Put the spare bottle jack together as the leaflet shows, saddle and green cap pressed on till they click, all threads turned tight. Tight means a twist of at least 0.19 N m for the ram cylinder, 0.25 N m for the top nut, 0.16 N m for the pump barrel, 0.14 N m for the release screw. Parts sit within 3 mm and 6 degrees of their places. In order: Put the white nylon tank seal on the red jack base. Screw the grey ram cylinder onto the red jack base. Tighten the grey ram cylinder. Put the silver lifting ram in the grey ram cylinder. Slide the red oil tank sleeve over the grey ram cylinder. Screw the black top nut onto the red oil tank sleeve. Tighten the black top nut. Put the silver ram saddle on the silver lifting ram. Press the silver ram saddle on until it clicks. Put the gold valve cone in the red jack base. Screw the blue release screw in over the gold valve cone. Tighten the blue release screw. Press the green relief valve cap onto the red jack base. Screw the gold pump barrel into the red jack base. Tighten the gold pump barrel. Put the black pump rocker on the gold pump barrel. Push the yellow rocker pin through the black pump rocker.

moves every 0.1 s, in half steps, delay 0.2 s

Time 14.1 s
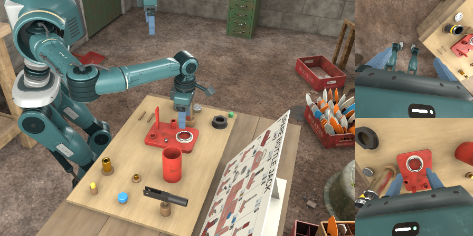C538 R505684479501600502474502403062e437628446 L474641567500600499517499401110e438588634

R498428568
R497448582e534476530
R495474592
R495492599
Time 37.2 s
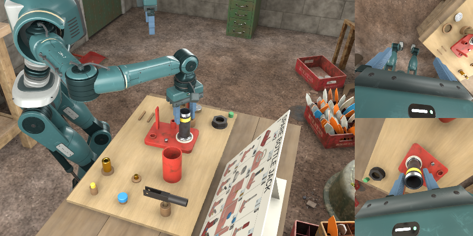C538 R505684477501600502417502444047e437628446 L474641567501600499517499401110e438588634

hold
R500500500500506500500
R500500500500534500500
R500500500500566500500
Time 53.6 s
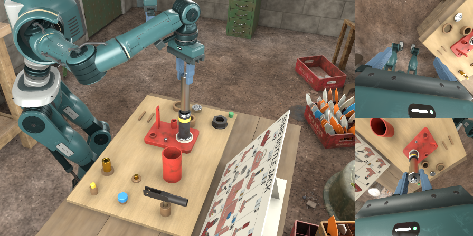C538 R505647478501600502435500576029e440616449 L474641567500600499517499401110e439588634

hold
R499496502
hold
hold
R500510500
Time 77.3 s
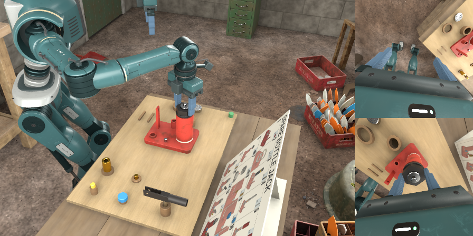C538 R505675477501600502568501427054e437625446 L474641567500600499517499401110e439588634

R500500500498494499500
R500500500498464499500
R500500500500430500500
R500500500500404500500
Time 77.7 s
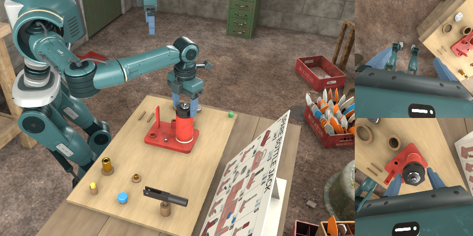C538 R505675477501600501572500430066e437625446 L474641567500600499517499401110e439588634

R500500500500392500500
R500500500500386500500e501496503
R500500500500388500500
R500498500498386499500
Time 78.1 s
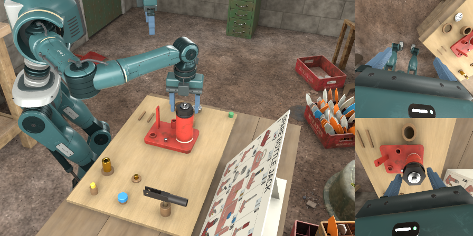C538 R505675477502600502599499485066e437625446 L474641567500600499517499401110e439588634

R500500500498386499500
R500500500500384500500
R500500500499386502500
R500500500500386500500e501496503
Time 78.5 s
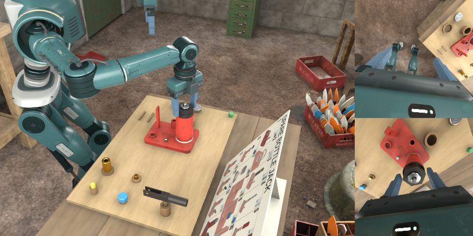C538 R505675477502600502569498572066e437625446 L474641567500600499517499401110e439588634

R500500500500386500500
R500500500500386500500
R500500500500386500500
R500500500500386500500
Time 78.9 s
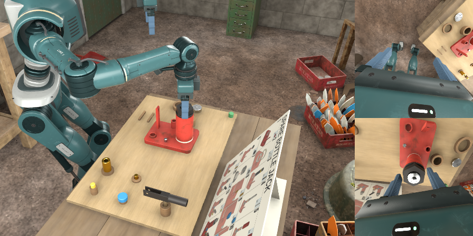C538 R505675477501600502491498600066e437625446 L474641567500600499517499401110e439588634

R500500500500386500500
R500500500500384500500e497496501
R500500500500386500500
R500500500500386500500
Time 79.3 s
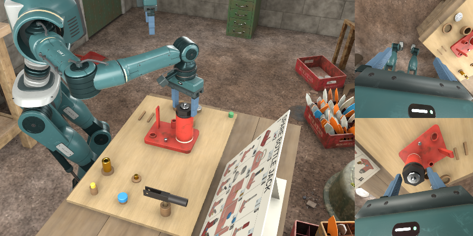C538 R505675477501600502425500567066e437625446 L474641567500600499517499401110e439588634

R500500500500386500500
R500500500500386500500
R500500500500384500500
R500500500500386500500e499494502
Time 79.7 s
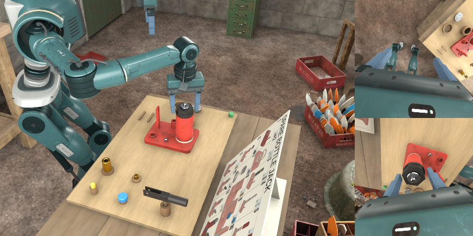C538 R505675477501600502403502477066e437625446 L474641567500600499517499401110e439588634

R500500500500390500500
R500500500500410500500
R500502500500436500468
R500500500500466500500
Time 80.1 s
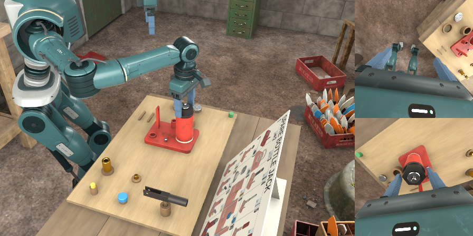C538 R505675478501600502451502413066e437625446 L474641567500600499517499401110e439587634

hold
hold
hold
hold
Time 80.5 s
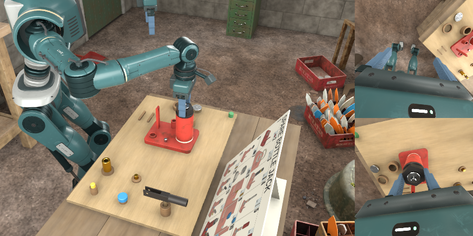C538 R505675477501600502471502404050e437625446 L474641567500600499517499401110e439588634

R502500501500506500500
R502500501500534500500
R500500500500568500500
R500500500500594500500
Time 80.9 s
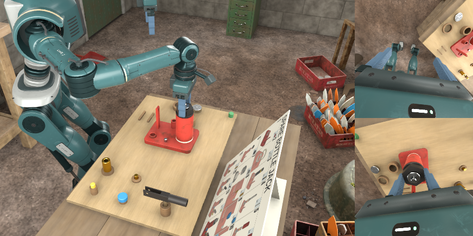C538 R505675477501600502466502406049e437625446 L474641567501600499517499401110e439587634

R500500500500608500500
R500500500500614500500e500494500 Le498500499
R500500500500616500500
R500500500500614500500
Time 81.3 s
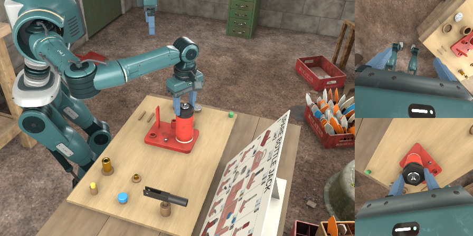C538 R505675477501600502419502442049e437625446 L474641567500600499517499401110e439587634

R500500500500614500500
R500500500500614500500
R500500500500614500500
R500500500500616500500
